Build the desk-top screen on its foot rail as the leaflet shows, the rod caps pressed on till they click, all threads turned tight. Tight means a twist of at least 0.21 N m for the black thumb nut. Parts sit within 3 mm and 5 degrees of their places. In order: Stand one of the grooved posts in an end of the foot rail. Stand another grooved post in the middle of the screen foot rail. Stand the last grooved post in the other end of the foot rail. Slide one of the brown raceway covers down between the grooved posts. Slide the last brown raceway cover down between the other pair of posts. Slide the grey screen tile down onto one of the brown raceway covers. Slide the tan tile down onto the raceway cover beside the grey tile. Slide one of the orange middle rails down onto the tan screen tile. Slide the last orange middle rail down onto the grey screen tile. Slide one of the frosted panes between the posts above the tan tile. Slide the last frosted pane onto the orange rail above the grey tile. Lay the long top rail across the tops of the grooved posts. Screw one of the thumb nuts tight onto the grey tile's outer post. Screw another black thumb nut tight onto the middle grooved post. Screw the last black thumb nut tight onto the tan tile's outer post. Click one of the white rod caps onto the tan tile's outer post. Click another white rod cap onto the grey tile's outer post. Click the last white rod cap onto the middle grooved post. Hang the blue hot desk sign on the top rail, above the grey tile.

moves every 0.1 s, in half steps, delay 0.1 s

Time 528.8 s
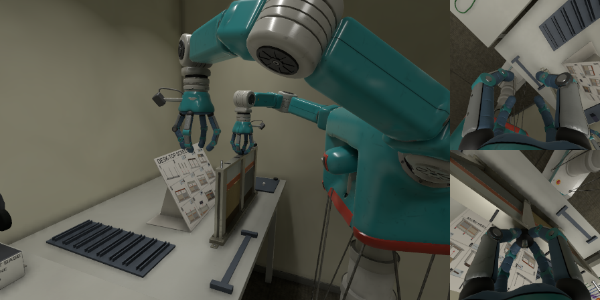C511 R513548495500600500456500410022t500483622i517500622m500518623r482500622e567495544 L478523392500600500404500527050t500532623i532500623m500468623r468500623e516474330

R501496498500470500500t500497500i503500500m500503500r497500500
R501496498500440500500t500496500i504500500m500504500r496500500
R502498501500408500500t500495500i506500500m500505500r496500500
R502498501500394500500e500502500
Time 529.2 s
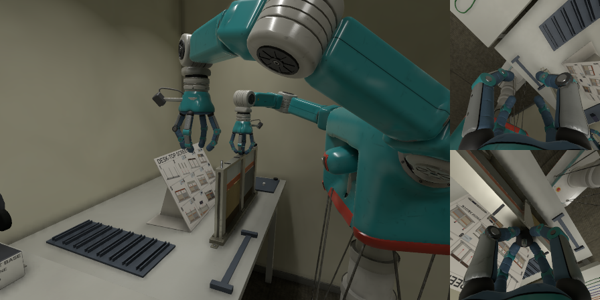C511 R513548495500600500482500402028t500479622i520500623m500521623r479500622e567496544 L478523391500600500404500527050t500532623i532500623m500468623r468500623e516474330

R503498499500390500500m500503500r497500500
R503496499502390501500t500498501i502500501r498500501
R502498501502390501500
R502498501500390500500
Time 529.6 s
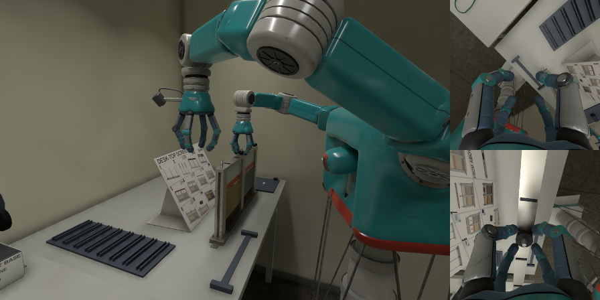C511 R513548495500600500560500420036t500475623i525500623m500525623r475500623e567497544 L478523391500600500404500527050t500532623i532500623m500468623r468500623e516474330

R503498499501392498500
R503496499502392501500
R500496500502390501500
R502498501500390500500e498502499
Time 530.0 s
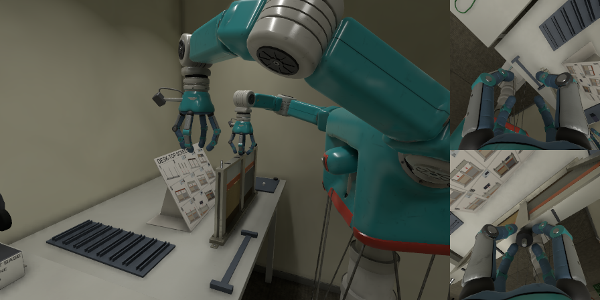C511 R513548495500600500600500490038t500474623i525500623m500525623r474500623e566499544 L478523391500600500404500527050t500532623i532500623m500468623r468500623e516474330

R503498499500390500500
R503496499500392500500
R503498499500390500500
R500498500502390501500
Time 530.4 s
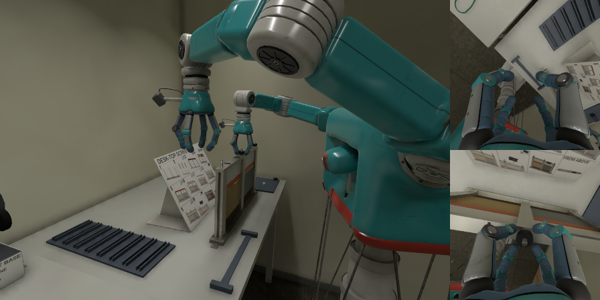C511 R514548495500600500574500567038t500474623i525500623m500525623r474500623e566500544 L478523391500600500404500527050t500532623i532500623m500468623r468500623e516474330

R502498501502390501500
R503496499501390498500
R503496499501392498500e498500499
R502498501500392500500
